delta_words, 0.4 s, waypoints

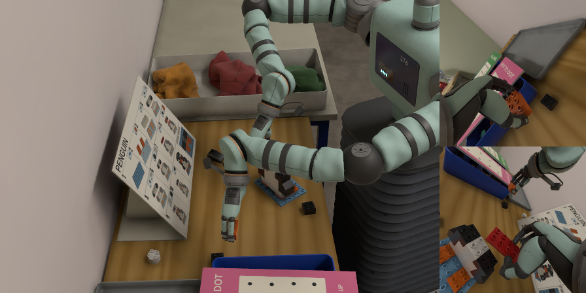R 48 956 1085, -1 100 0, -68 -1 -73, 17, tips 13 19 91, 15 58 92, 5 38 53. L -39 959 819, 0 100 0, 14 0 99, 42, tips 12 -11 105, 20 -66 105, 6 -66 105. Base. Camera 1083, -4 65 76, 100 7 0

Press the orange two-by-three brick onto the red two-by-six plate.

R right 38 down 13 near 19 cw 14 close 15t501514494i502485493m500500500 L right 0 close 15t503474494i499513498m499513497 B500500500
